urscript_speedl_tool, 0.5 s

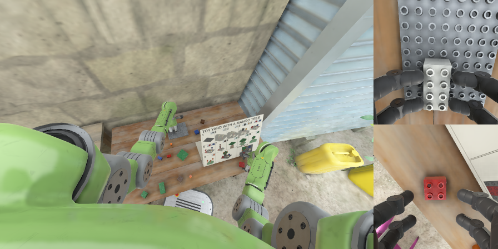R 401 849 219, 0 100 0, 29 0 96, 54, tips 18 -35 146, 18 35 147, -18 35 147, -18 -35 147. L -112 865 508, 0 100 -1, 27 -1 -96, 30, tips 19 25 129, 18 -21 130, -18 -21 130, -18 24 130. Base. Camera 892, 0 85 53, 100 0 0

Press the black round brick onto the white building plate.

speedl(in_tool([0.000, 0.000, 0.000, 0.00, 0.00, 0.00]), a=5) # right
rq_move(145) # right
set_thumb([0.000, 0.000, 0.000]) # right
set_index([0.000, 0.000, 0.000]) # right
set_middle([0.000, 0.000, 0.000]) # right
set_ring([0.000, 0.000, 0.000]) # right
speedl(in_tool([-0.001, 0.001, -0.005, 0.00, 0.00, 0.02]), a=5) # left
rq_move(171) # left
set_thumb([0.000, 0.004, 0.002]) # left
set_index([0.000, -0.010, 0.001]) # left
set_middle([0.000, -0.010, 0.001]) # left
set_ring([0.000, 0.008, 0.000]) # left
set_base([0.000, 0.000, 0.000])
